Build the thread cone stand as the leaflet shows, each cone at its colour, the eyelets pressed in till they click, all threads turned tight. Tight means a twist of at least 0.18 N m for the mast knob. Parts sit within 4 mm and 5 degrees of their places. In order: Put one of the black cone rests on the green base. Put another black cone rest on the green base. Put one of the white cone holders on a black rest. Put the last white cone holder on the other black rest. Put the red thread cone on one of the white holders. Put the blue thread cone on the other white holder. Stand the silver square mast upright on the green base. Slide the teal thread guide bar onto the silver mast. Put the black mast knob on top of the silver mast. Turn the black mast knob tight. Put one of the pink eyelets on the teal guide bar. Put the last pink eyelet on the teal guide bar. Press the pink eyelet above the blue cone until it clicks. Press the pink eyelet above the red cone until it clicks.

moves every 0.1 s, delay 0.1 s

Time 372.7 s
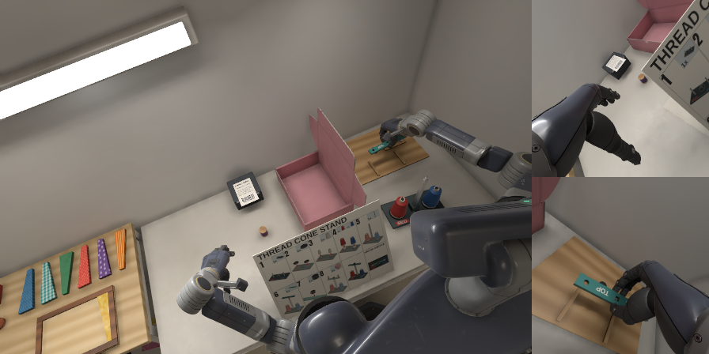C555 R581752448500600500464500593017t515530625i524561626m506562625r490541557l479540552e644699366 L435731322500600500498500400096t515512623i521394624m504394625r487393622l472396602e475738275

R502449487r500501499l500501499e511477501
R504452480e514480496
R507459470500501500500e517484490
R509467461500503500500r499501499l500501500e520489484
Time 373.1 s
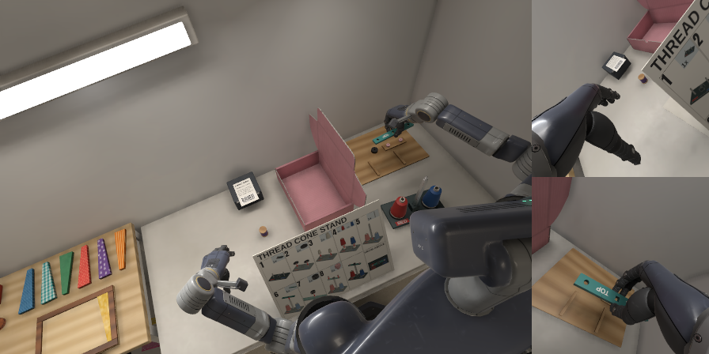C555 R582731442500600500464500593017t515530625i524561626m506562625r490542556l478541551e649690366 L435731322500600500498500400096t515512623i521394624m504394625r487393622l472396602e475737275

R510477455499503500500e521493480
R511485451499503500500e521497476
R511492449499503500500e521502472
R511497448e520504469
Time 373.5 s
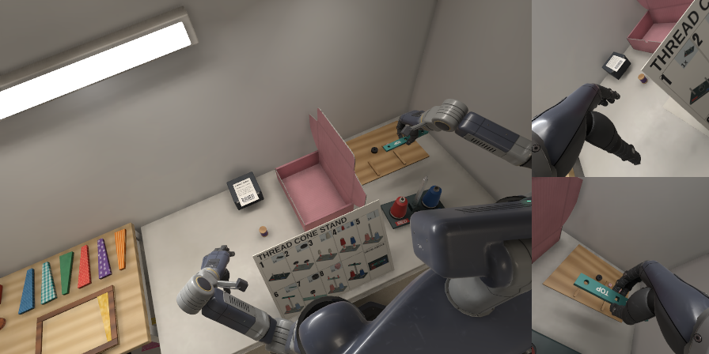C555 R587722422500600500469500595017t515530625i524561626m506562625r490542556l478542551e659686356 L435731322500600500498500400096t515512623i521394624m504394625r487393622l472396602e475737275

R512500448500502500500e517506467
R512501449500503500500e515506466
R510501452499503500500e514505467
R509501458e510504470
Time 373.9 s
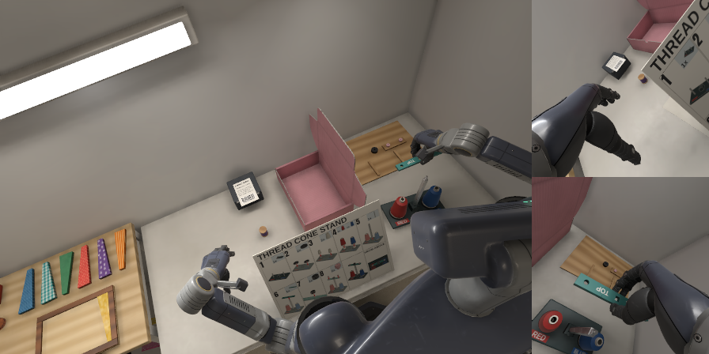C555 R593721401500600501472499596017t515530625i524561626m506562625r490542556l478542551e668689342 L435731322500600500498500400096t515512623i521394624m504394625r487393622l472396602e475738275

R506504472499501500500e506505478
R503507484e503505486
R501505493
hold
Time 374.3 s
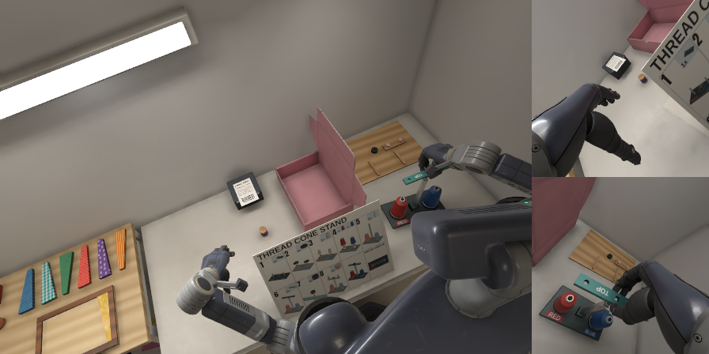C555 R595723390500600500474500596017t515530625i524561626m506562625r490542556l478542551e671691331 L435731321500600500498500400096t515512623i521394624m504394625r487393622l472396602e475737275

hold
hold
hold
R500500498501501501500
R501501497501503503500
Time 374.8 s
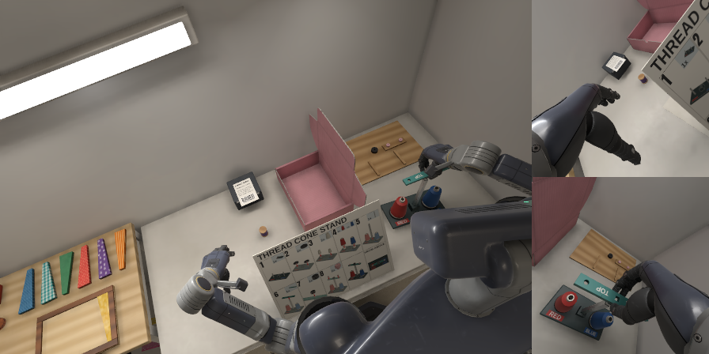C555 R595724390500600500474500596017t515530625i524561626m506562625r490542556l478542551e671691331 L435731322500600500498500400096t515512623i521394624m504394625r487393622l472396602e475737275

R501501496501503503500
R500501495501503502500i498489496r500501500
R500502497501502501500
R501504499
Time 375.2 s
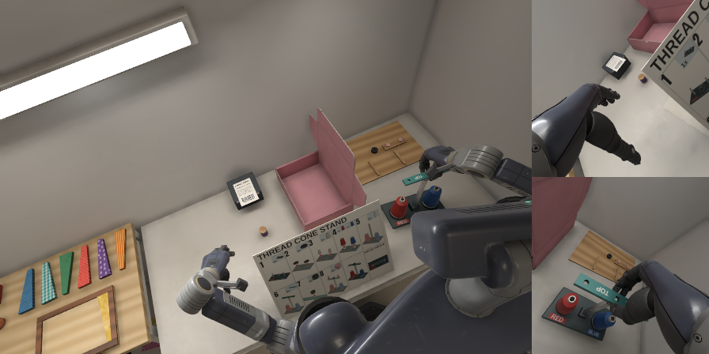C555 R595724389497600502478498598017t515530625i524561626m506562625r490543556l478542551e671694328 L435731322500600500498500400096t515512623i521394624m504394625r487393622l472396602e475737275

R500505499
R500505499
R500504499
R500504499
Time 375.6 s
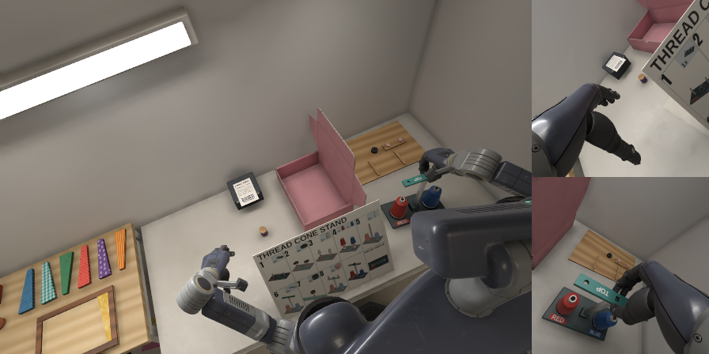C555 R595726389497600502478498598017t515529625i523561626m506562625r490543556l478542551e671695327 L435731322500600500498500400096t515512623i521394624m504394625r487393622l472396602e475737275

R500505499
R501505499
R501505499
R501504499
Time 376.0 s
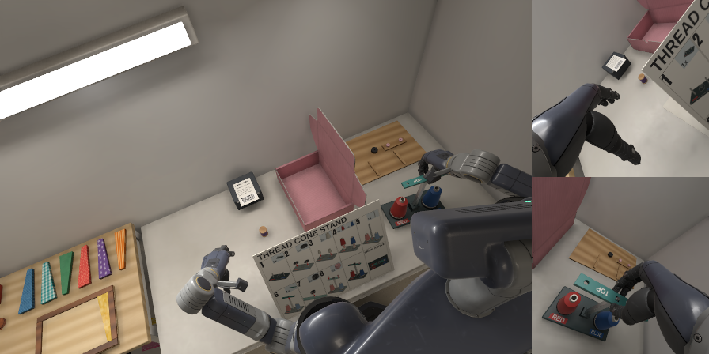C555 R595729389496600502478498598017t515529625i523561626m506562625r490543556l478542551e671697325 L435731322500600500498500400096t515512623i521394624m504394625r487393622l472396602e475737275

R500502499
hold
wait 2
Rt502508498i499495498m500498499
Rt500501500i500500501m500499500
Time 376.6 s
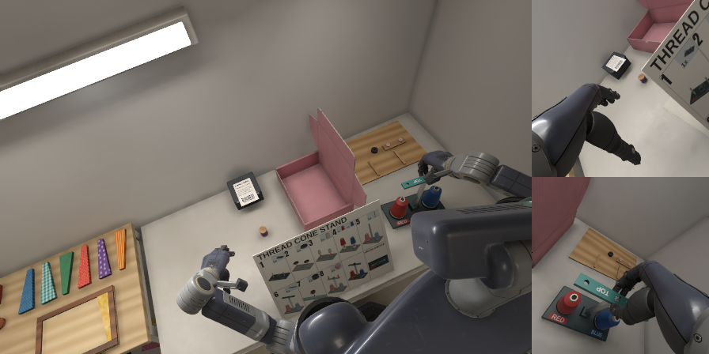C555 R595730389496600502478497598017t515529625i523561626m506562625r490543556l478542551e671697325 L435731322500600500498500400096t515512623i521394624m504394625r487393622l472396602e475737275

Rt500499500i500501500m500501500
Rt500497500i500502500m500503500
Rt500496500i500504499m500504500
Rt500493499i500510499m500508500r500499502l500499501
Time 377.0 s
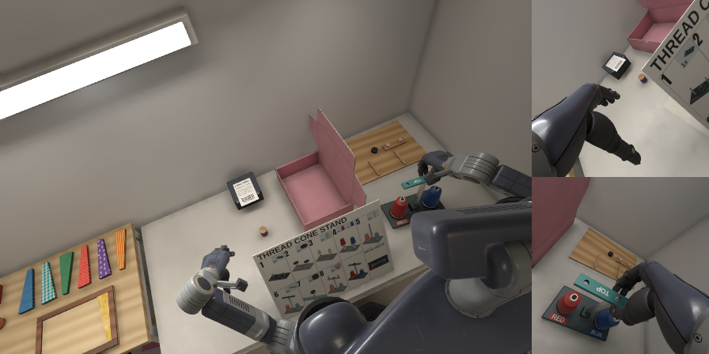C555 R595730389497600502478498598021t515527625i524562626m506564625r490543556l478542551e671697325 L435731322500600500498500400096t515512623i521394624m504394625r487393622l472396602e475738275

Rt500496499i500508499m500505500r500500504l501498505
Rt500498500i500505500m500503500r500499504l500499503
Rr500497504l501498505
Rr500498504l501499504
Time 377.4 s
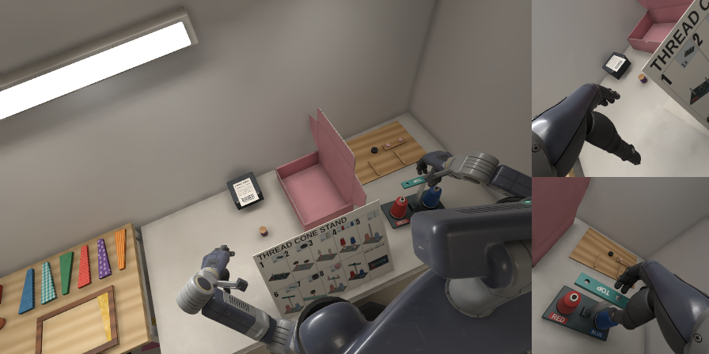C555 R595730389496600502478498598034t515522624i524571625m506570625r490543560l478540554e671697325 L435731322500600500498500400096t515512623i521394624m504394625r487393622l472396602e475737275

Rr500499505
Rm500501500
Rl500500502
Rr500500501
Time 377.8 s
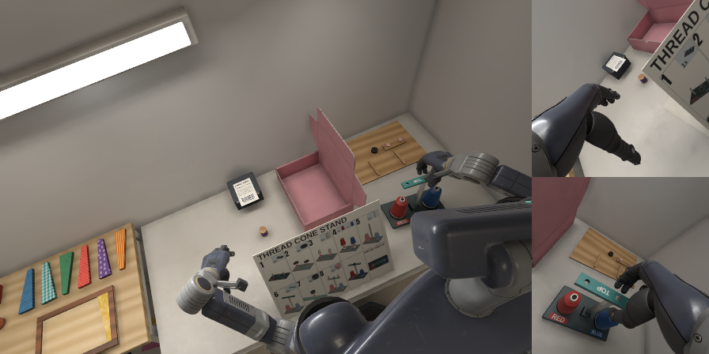C555 R595730389496600502478498598034t515522625i524571625m506571625r490540565l479539558e671697325 L435731322500600500498500400096t515512623i521394624m504394625r487393622l472396602e475737275

hold
hold
R500490499
R500481500t500498500i500503500m500503500
R498473510e502482522
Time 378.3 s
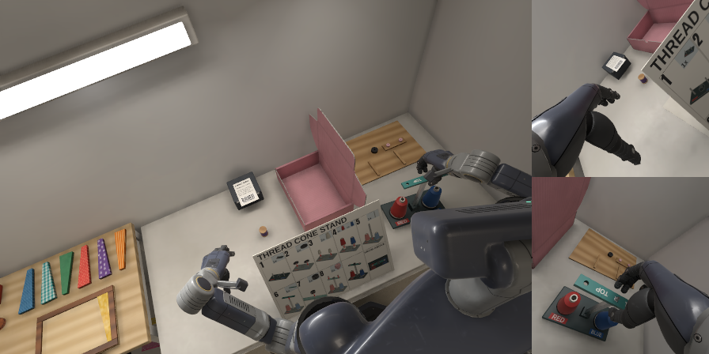C555 R595726389496600502478498598035t515522625i524572625m506572625r490540566l478539560e671695327 L435731322500600500498500400096t515512623i521394624m504394625r487393622l472396602e475737275

R494470521500499500500i500502500e498478534
R490479535500498500500e492483540
R487492545500497500500e486489541
R486498549500497499500e483492540
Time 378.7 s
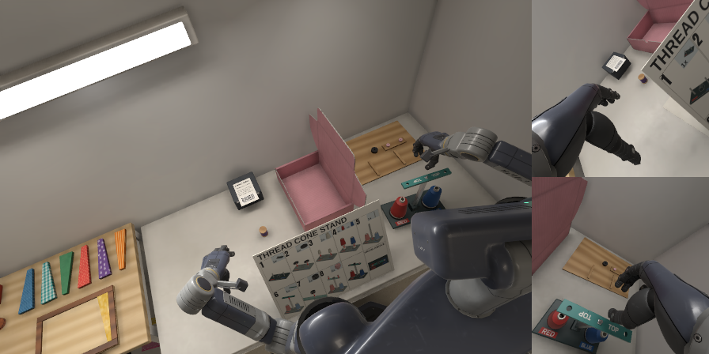C555 R592718400496600501476498597039t514520625i524574626m506574625r490540566l478539560e669689339 L435731321500600500498500400096t515512623i521394624m504394625r487393622l472396602e475737275

R486499550500497499500e481493538
R487499550e478494536
R487499550501498499500e478493533
R486500550501497499500e475494532
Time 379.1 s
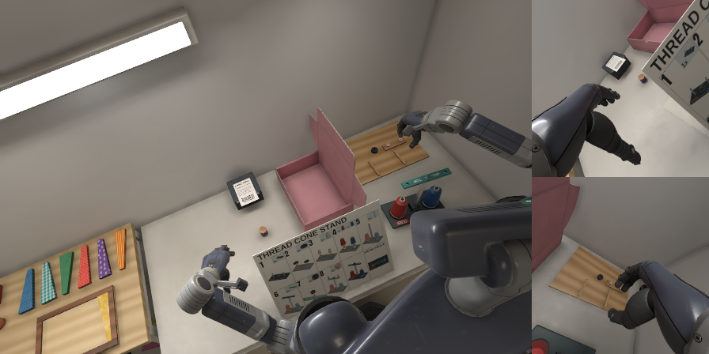C555 R585717423498600500473499596039t514520625i524574626m506574625r490540566l478539560e660685355 L435731322500600500498500400096t515512623i521394624m504394625r487393622l472396602e475738275

R486503549501497499500e473495530
R487508549501497499500e471496528
R488514547501497499500
R489524542501498499500
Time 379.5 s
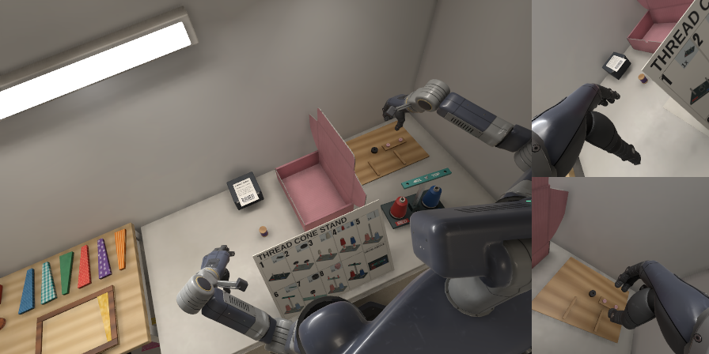C555 R578720444499600500468500595039t514520625i524574626m506574625r490540566l478539560e648682368 L435731322500600500498500400096t515512623i521394624m504394625r487393622l472396602e475738275

R491534536501498500500
R494543527
R497549517e482519505
R499552508501500499500e487519501
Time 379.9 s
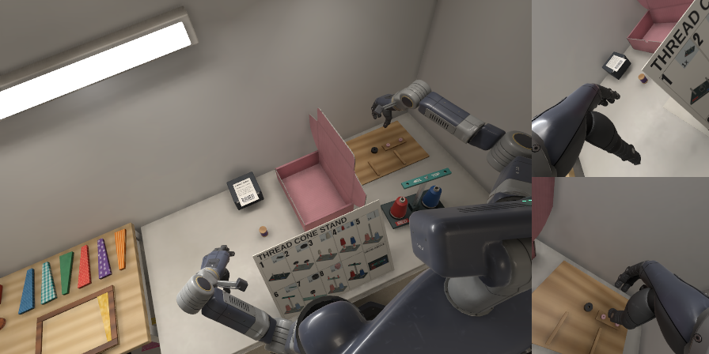C555 R573735459499600499466500594039t514520625i524574626m506574625r490540566l478539560e636688375 L435731322500600500498500400096t515512623i521394624m504394625r487393622l472396602e475738275

R501553503
R501551500
R501546499
R500535498
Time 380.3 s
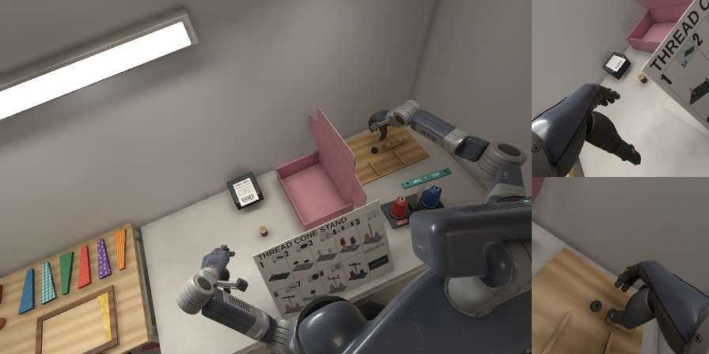C555 R573757461500600500466500594039t514520625i524574626m506574625r490540566l478539560e631697374 L435731322500600500498500400096t515512623i521394624m504394625r487393622l472396602e475738275

R500524498
R501512499e496502501
hold
R500498499
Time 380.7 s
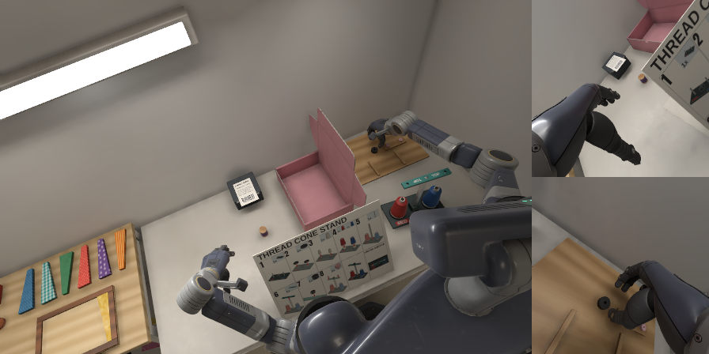C555 R573767461500600500466500594039t514520625i524574626m506574625r490540566l478539560e629702373 L435731322500600500498500400096t515512623i521394624m504394625r487393622l472396602e475738275

hold
hold
hold
Re499496502
Re501488505
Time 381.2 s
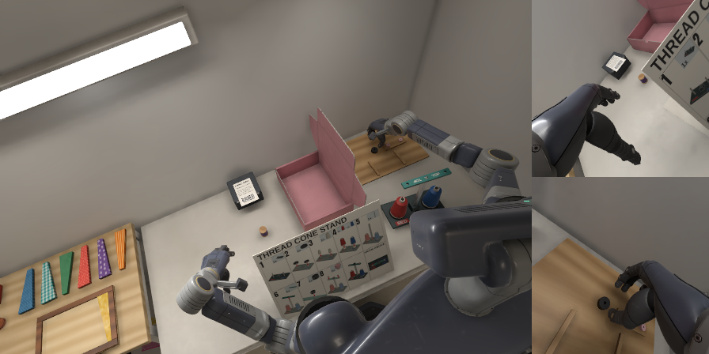C555 R573766460500600500466500594039t514520625i524574626m506574625r490540566l478539560e629701373 L435731322500600500498500400096t515512623i521394624m504394625r487393622l472396602e475738275

Re502482507
Re501480508
Re499480508
Re498481507
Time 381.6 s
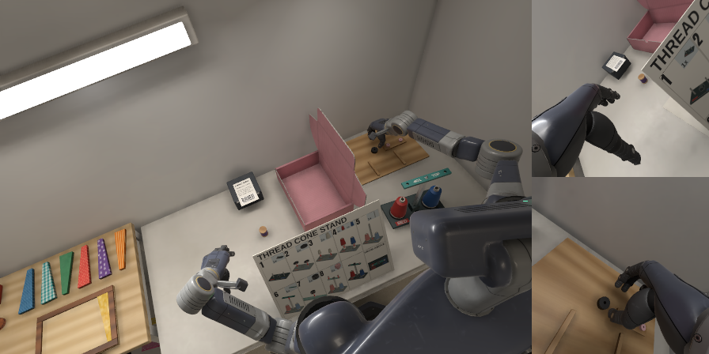C555 R573766460500600500466500594039t514520625i524574626m506574625r490540566l478539560e630695376 L435731322500600500498500400096t515512623i521394624m504394625r487393622l472396602e475738275

Re497483507
hold
hold
hold
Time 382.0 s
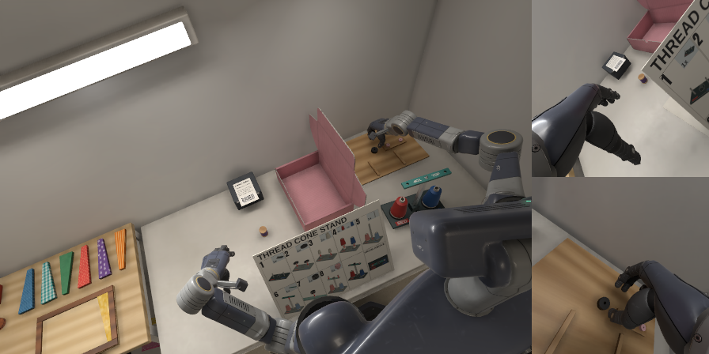C555 R573766460500600500466500594039t514520625i524574626m506574625r490540566l478539560e629688378 L435731322500600500498500400096t515512623i521394624m504394625r487393622l472396602e475738275

R501507498
R501515498
R501522499
R501525499t501505500i500495500m500496500
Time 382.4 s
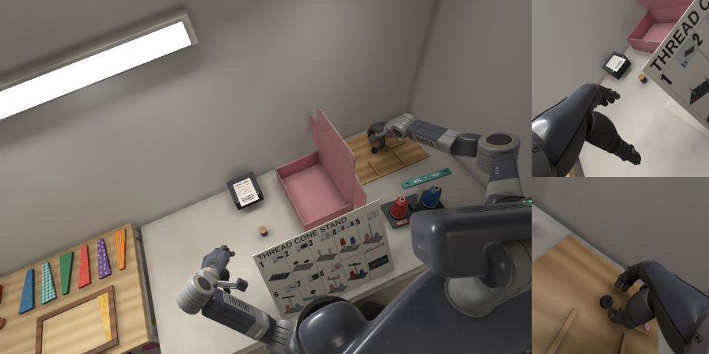C555 R573772460500600500466500594039t514520625i524574626m506574625r490540566l478539560e628692378 L435731322500600500498500400096t515512623i521394624m504394625r487393622l472396602e475738275

R500523499t501506500e488512500
R500517499t500506500i500495500m500496500
R501509498t500505500i500494500m500496500
R501502498500501500500t500505500i500495500m500496500
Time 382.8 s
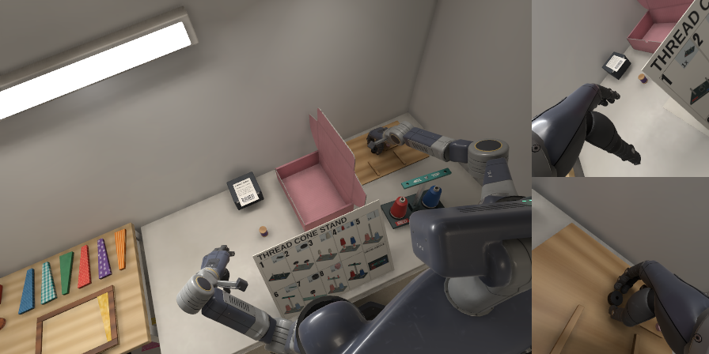C555 R573780460500600500466500594028t515526625i524569626m506570625r490540566l478539560e624696377 L435731322500600500498500400096t515512623i521394624m504394625r487393622l472396602e475738275

Rt500505500i500494500m500496500
R500499499t500500499i500499500m500496501
Rm500496500
Rm500495500
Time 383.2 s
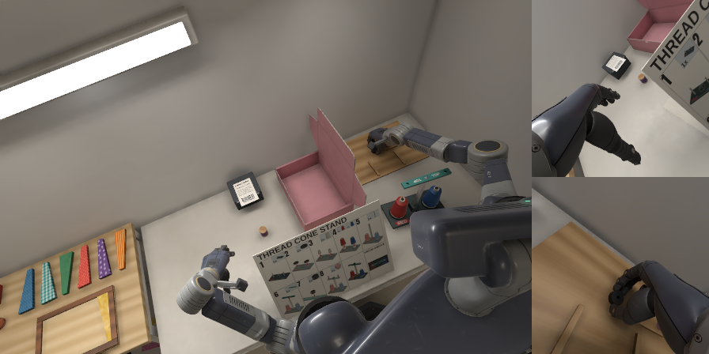C555 R574780460500600500466500594023t515527625i524566626m506565626r490540566l478539560e624696377 L435731322500600500498500400096t515512623i521394624m504394625r487393622l472396602e475738275

Rt501508499i499495499m500498499l501500499
Rt501514497i499492498m500497498r500500497l501500497
Ri499493498
Rt501513497i499493498m500496498r500500497l501500497
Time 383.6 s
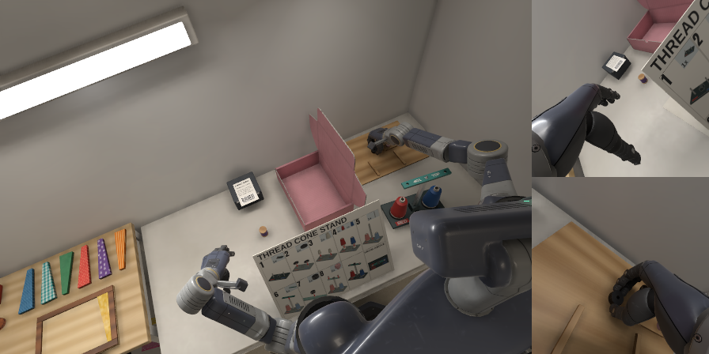C555 R574780460500600500466500594021t515529624i524564626m506564625r490540564l479539558e624696377 L435731322500600500498500400096t515512623i521394624m504394625r487393622l472396602e475738275

R500497499r500500497l501500497
R500490499
R500480499i499492498r500500497l500500498
R500466499r500501497l500500498
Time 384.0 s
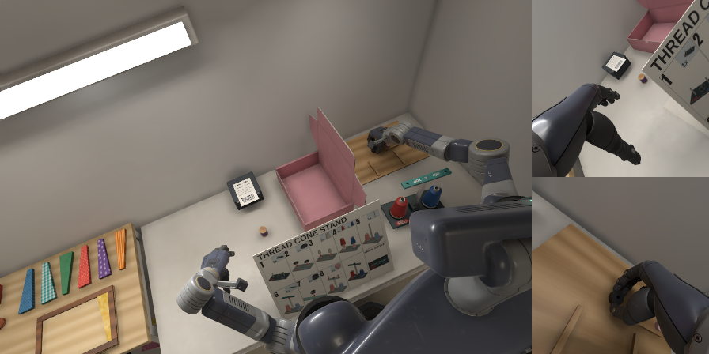C555 R574776460500600500467500594020t515529624i524564626m506564625r490540561l479539555e626694378 L435731322500600500498500400096t515512623i521394624m504394625r487393622l472396602e475738275

R500455498e513474503
R501448499r500501497l500501498e513468503
R500446498
R500446495t501514496m500495498r500501498
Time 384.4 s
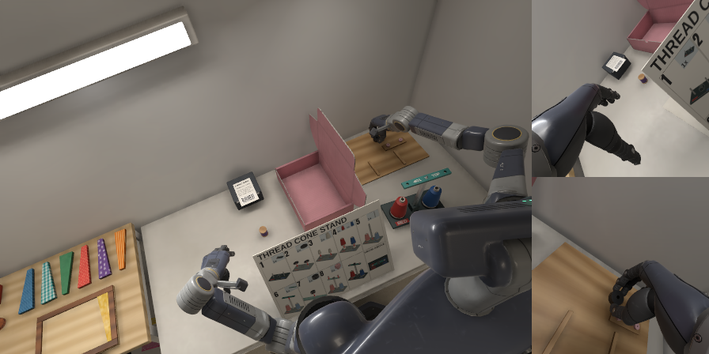C555 R574755460500600500467500594020t515529624i524564626m506564625r490541557l479540552e632681378 L435731322500600500498500400096t515512623i521394624m504394625r487393622l472396602e475738275

R502446492t501515496i499491498m500494498l500501499e513470497
R504448485t502517495i499490497r499501499
R506451477i498490497m500493497r499501499l500501499
R509458467t502515496m500494498
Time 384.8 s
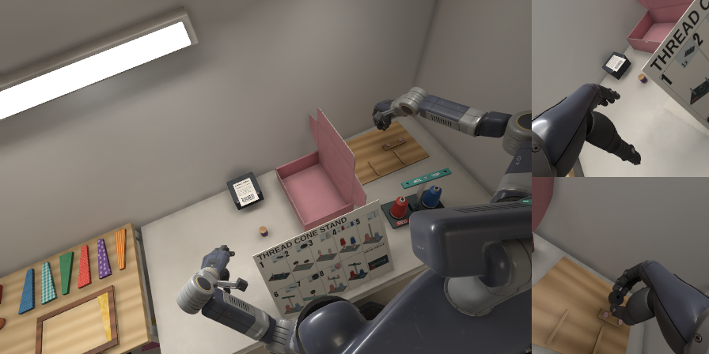C555 R575735456500600500467500594020t515529624i524564626m506564625r490542556l478541551e638671377 L435731322500600500498500400096t515512623i521394624m504394625r487393622l472396602e475738275

R511467460t502517495m500493497r500501500e527475479
R513477454e528478475
R513485450e528482472
R514492448e527488470
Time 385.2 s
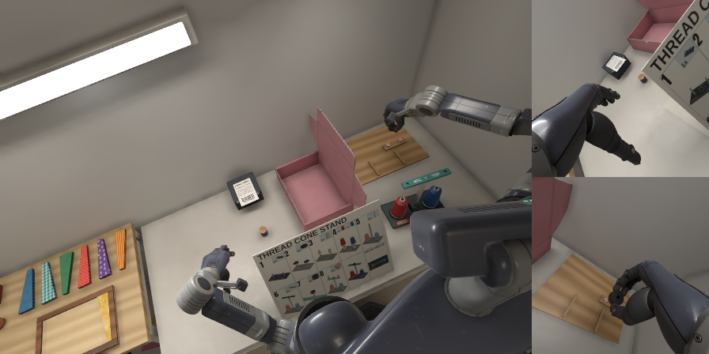C555 R581722435500600501467500594020t515529624i524564626m506564625r490543556l478542551e654659364 L435731321500600500498500400096t515512623i521394624m504394625r487393622l472396602e475737275

R514496447e524490469
R514500447e523492467
R514500447500499500500e521493465
R514500447e521495462
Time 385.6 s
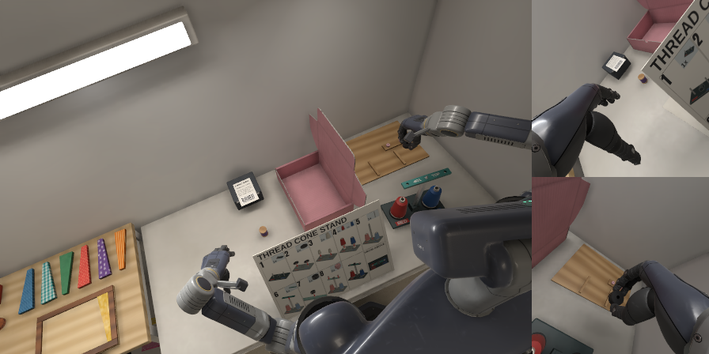C555 R587721416500600501467500594020t515529624i524564626m506564625r490543556l478542551e662655353 L435731322500600500498500400096t515512623i521394624m504394625r487393622l472396602e475738275

R514500447e517495461
R513500451
R511501458
R507504471
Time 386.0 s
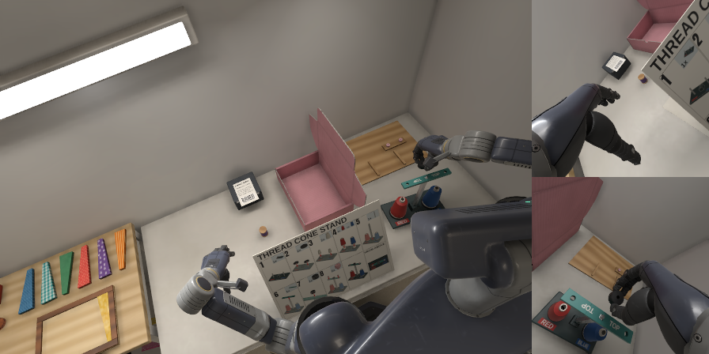C555 R594721392500600501466499594020t515529624i524564626m506564625r490543556l478542551e672653332 L435731321500600500498500400096t515512623i521394624m504394625r487393622l472396602e475737275

R504507483t502515496i499491497m500495498
R502505493t502513497m500496499
Rt502512497i499492498
R500500499
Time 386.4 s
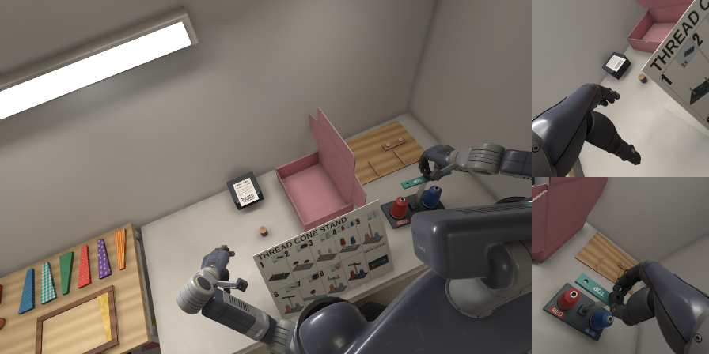C555 R595723388500600501466499594020t515529624i524564626m506564625r490543556l478542551e674655328 L435731322500600500498500400096t515512623i521394624m504394625r487393622l472396602e475737275

hold
hold
R501500499499500500500
R501501499
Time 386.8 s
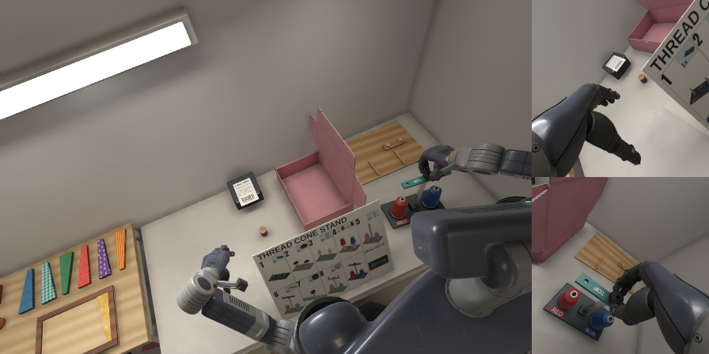C555 R595723388500600500466500594020t515529624i524564626m506564625r490543556l478542551e674655328 L435731321500600500498500400096t515512623i521394624m504394625r487393622l472396602e475737275

R500503499
R500504499
R501504499
R501505499t502513496e499500503
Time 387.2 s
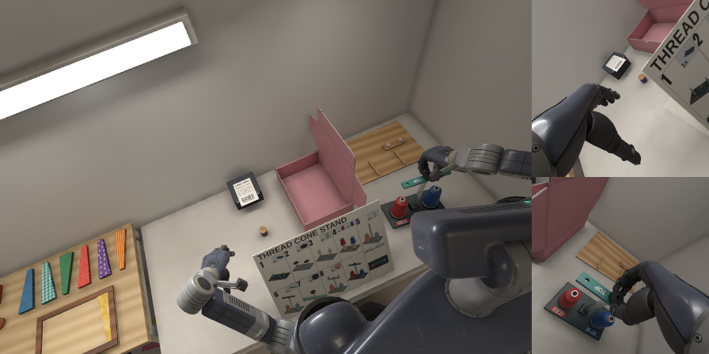C555 R595724388500600500466500594020t515529624i524564626m506564625r490543556l478542551e674655329 L435731322500600500498500400096t515512623i521394624m504394625r487393622l472396602e475737275

R500499499t502516495i498491497m499495498e500500501
Re501502500
hold
Ri499490497m500495498
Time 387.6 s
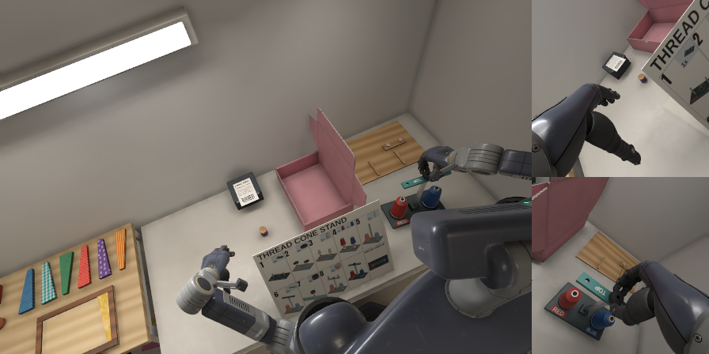C555 R595724388500600499466500594020t515529624i524564626m506564625r490543556l478542551e674656329 L435731322500600500498500400096t515512623i521394624m504394625r487393622l472396602e475738275

hold
hold
Rt501512497i499491497m500496499
hold
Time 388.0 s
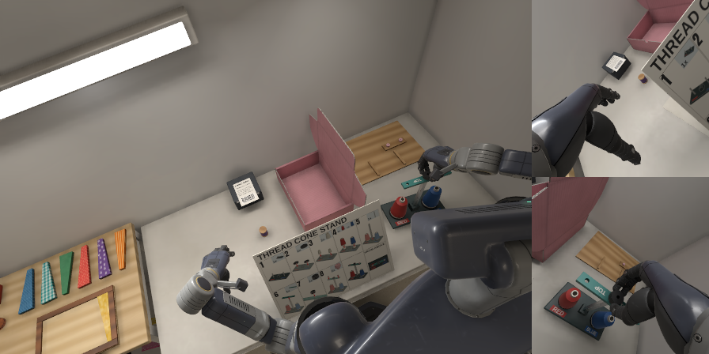C555 R595724388500600499466501594020t515529624i524564626m506564625r490543556l478542551e674656329 L435731321500600500498500400096t515512623i521394624m504394625r487393622l472396602e475737275

R501498499
R501497499t502512497i498492498
R501498500
R502499500501500500500
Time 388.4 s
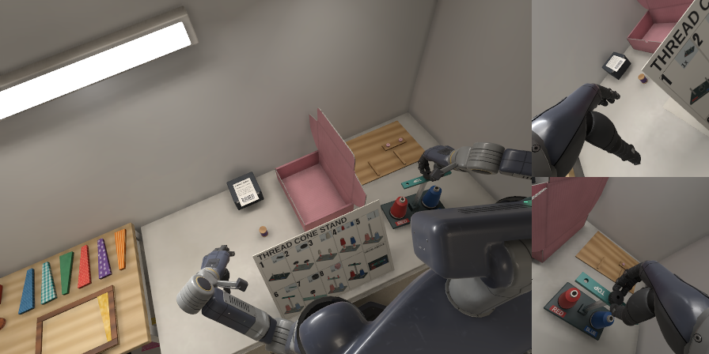C555 R595724388500600499466501594020t515529624i524564626m506564625r490543556l478542551e674655328 L435731322500600500498500400096t515512623i521394624m504394625r487393622l472396602e475737275

R501501500
R501504499
R500505499
R500499499
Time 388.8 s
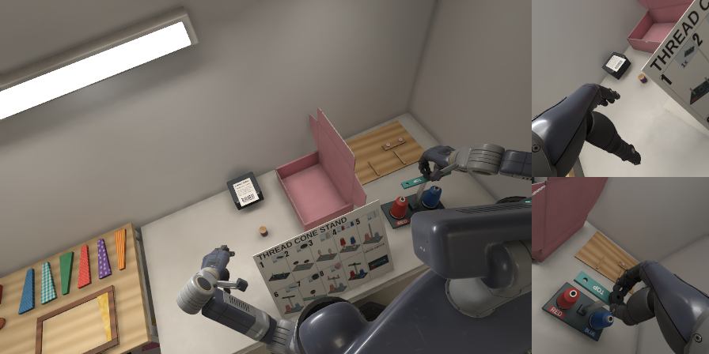C555 R596725389500600500466500594020t515529624i524564626m506564625r490543556l478542551e674656328 L435731322500600500498500400096t515512623i521394624m504394625r487393622l472396602e475737275

Rt502514496i499491497
hold
hold
hold
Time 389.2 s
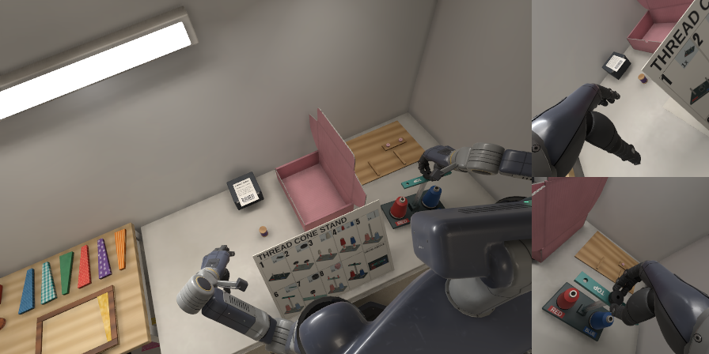C555 R596724389500600500466500594020t515529624i525564625m506564625r490543556l478542551e674656328 L435731322500600500498500400096t515512623i521394624m504394625r487393622l472396602e475737275

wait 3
R501499499
R501498499
R500497498
R499498497
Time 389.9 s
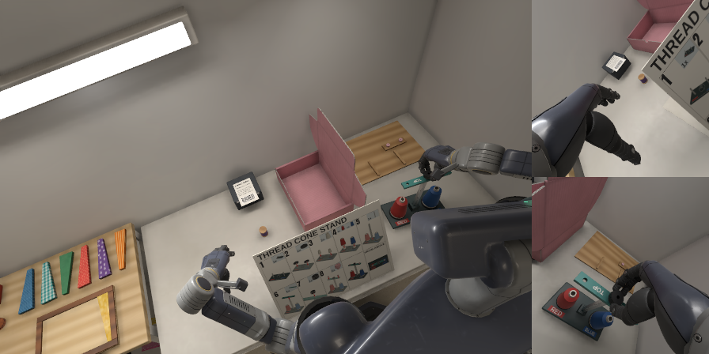C555 R596724389500600500466500594020t515529624i525564625m506564625r490543556l478542551e674656328 L435731322500600500498500400096t515512623i521394624m504394625r487393622l472396602e475737275

R499500497
R499503498
R499505499
R500505499
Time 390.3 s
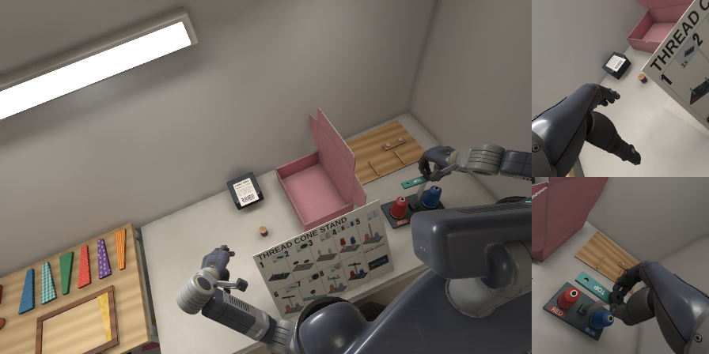C555 R595724388500600500466500594020t515529624i525564625m506564625r490543556l478542551e674656328 L435731322500600500498500400096t515512623i521394624m504394625r487393622l472396602e475737275

R501499499t501515496i498490497m500495498
Rt502516495
hold
hold
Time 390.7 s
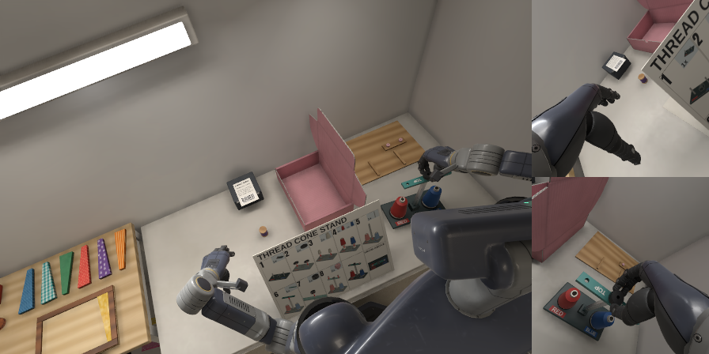C555 R595724388500600500466500594020t515529624i524564625m506564625r490543556l478542551e674657328 L435731321500600500498500400096t515512623i521394624m504394625r487393622l472396602e475737275

hold
hold
Rt501512497i498491498m500496499
R500498499
R500497499
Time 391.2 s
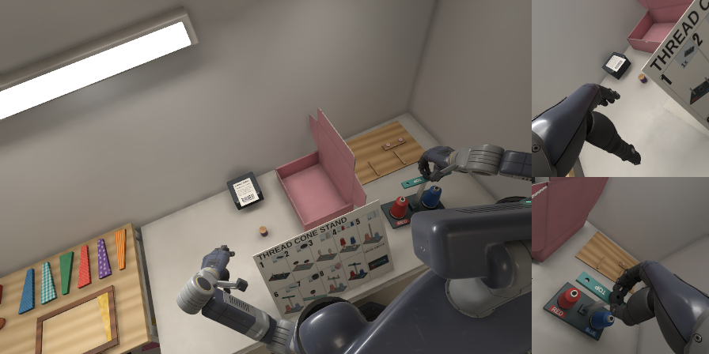C555 R595724388500600500466500594020t515529624i524564625m506564625r490543556l478542551e674657328 L435731322500600500498500400096t515512623i521394624m504394625r487393622l472396602e475737275

R500497500
R500499500
R500501500
R500503499
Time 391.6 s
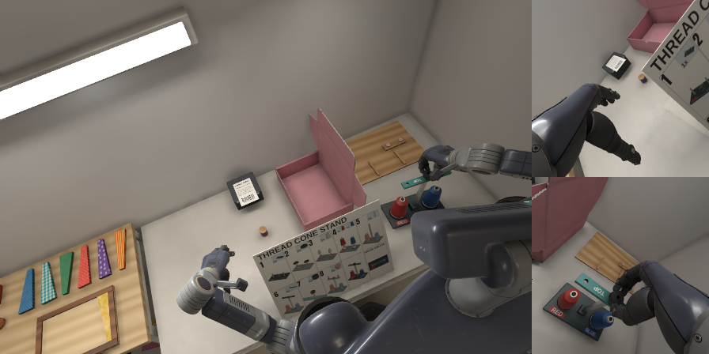C555 R595724388500600500466500594020t515529624i524564626m506564625r490543556l478542551e674656328 L435731322500600500498500400096t515512623i521394624m504394625r487393622l472396602e475737275

R500505499
R500505499
hold
hold
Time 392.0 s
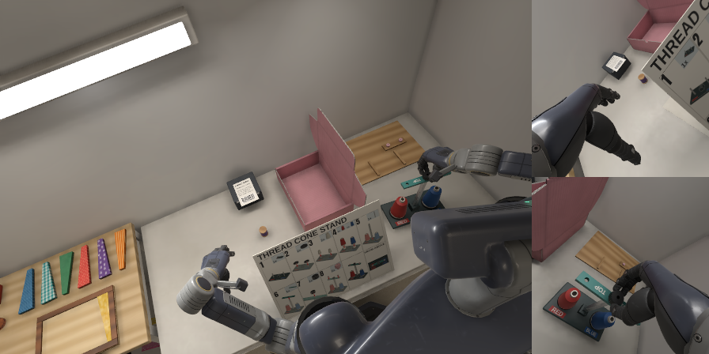C555 R595726389500600500466500594020t515529624i524564626m506564625r490543556l478542551e674658329 L435731322500600500498500400096t515512623i521394624m504394625r487393622l472396602e475737275

Rt502514497i498490497m500495498
hold
R501500499499500499500
R502501499499501499500t502516496
R501501499500513500500t503517495i499489496m500494497
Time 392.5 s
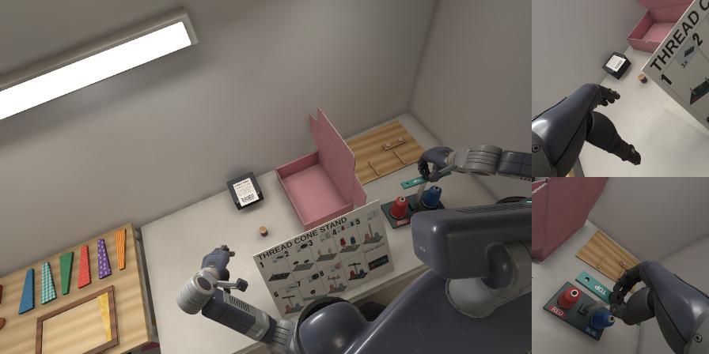C555 R595726388501600499466501594020t515529625i523564626m506564625r490543556l478542551e674658329 L435731322500600500498500400096t515512623i521394624m504394625r487393622l472396602e475737275

R500501499500527500500
R500501500500539500500e483509549
R500500500501547500500
R500500500501544499500e468508560
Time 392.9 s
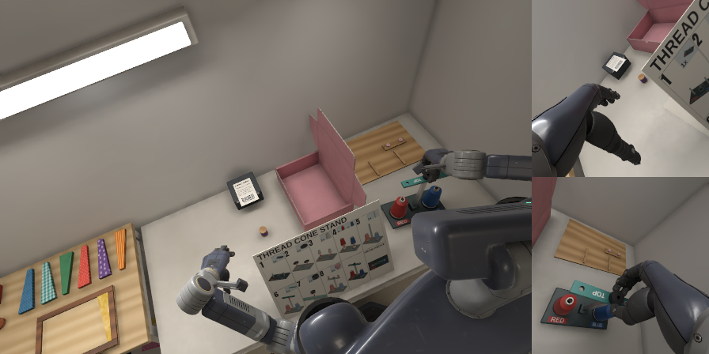C555 R596726388500600499509501600019t514529625i524563625m506564625r490543556l478542551e670661340 L435731321500600500498500400096t515512623i521394624m504394625r487393622l472396602e475737275

R500500500501535499500t503515496i498491497m500495498
R500500499500521499500t501506498i499496499m500498499
Rt500499500i500501500m500501500
Rt500498500i500502500m500502500
